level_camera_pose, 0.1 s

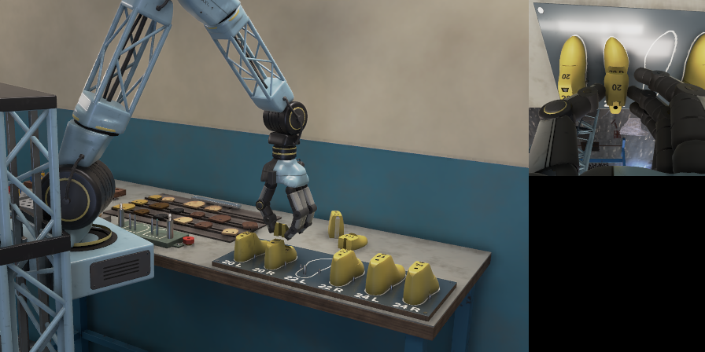R 61 487 1543, 1 100 -1, 85 -2 -52, 30, tips 0 -29 177, 30 33 178, 0 25 179, -30 34 178. Base. Camera 594, 1 23 97, 100 -3 0
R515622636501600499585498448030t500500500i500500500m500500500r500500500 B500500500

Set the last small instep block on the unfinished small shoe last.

R515622636500600499585500448015t500504499m500492498r500501500
